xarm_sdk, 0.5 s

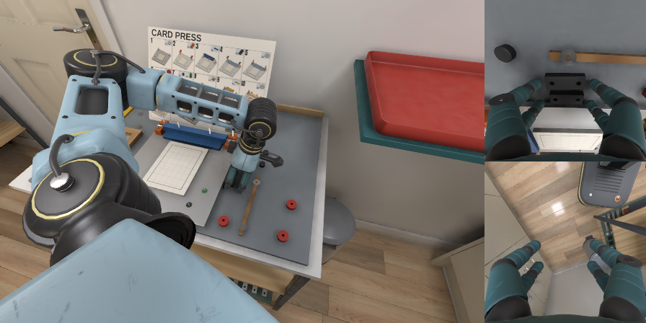R 335 -325 153, 0 0 -100, -13 99 0, 70, tips 19 -43 131, 19 43 131, -19 43 131, -19 -43 131. L 346 333 31, -13 20 -97, -84 -54 0, 67, tips 19 41 131, 19 -42 131, -19 -41 131, -19 41 131. Base. Head 47 50. Camera 104 56 532, 44 47 -77, 73 -68 0
right.set_servo_cartesian([335.1, -324.6, 152.8, 179.7, -0.1, -172.7])
right.set_gripper_position(534)
right.move_thumb(18.6, -43.0, 131.3)
right.move_index(18.6, 43.3, 131.0)
right.move_middle(-18.6, 43.3, 131.0)
right.move_ring(-18.6, -43.3, 131.0)
left.set_servo_cartesian([345.9, 333.0, 31.0, 179.9, 13.9, -57.4])
left.set_gripper_position(508)
left.move_thumb(18.6, 41.4, 131.0)
left.move_index(18.6, -41.5, 130.8)
left.move_middle(-18.6, -41.1, 131.2)
left.move_ring(-18.6, 41.2, 130.9)
base.move(0.0, 0.0, 0.0)
head.move(46.9, 49.9)

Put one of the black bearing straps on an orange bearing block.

right.set_servo_cartesian([335.5, -324.4, 152.7, 179.7, -0.2, -172.7])
right.set_gripper_position(532)
right.move_thumb(18.6, -43.2, 131.3)
right.move_index(18.6, 42.9, 130.7)
right.move_middle(-18.6, 42.9, 130.7)
right.move_ring(-18.6, -42.8, 130.7)
left.set_servo_cartesian([346.3, 332.6, 28.2, 179.9, 14.0, -57.5])
left.set_gripper_position(326)
left.move_thumb(18.5, 29.4, 131.0)
left.move_index(18.6, -29.6, 130.8)
left.move_middle(-18.6, -29.9, 131.3)
left.move_ring(-18.6, 30.0, 131.0)
base.move(-0.1, 0.1, 0.0)
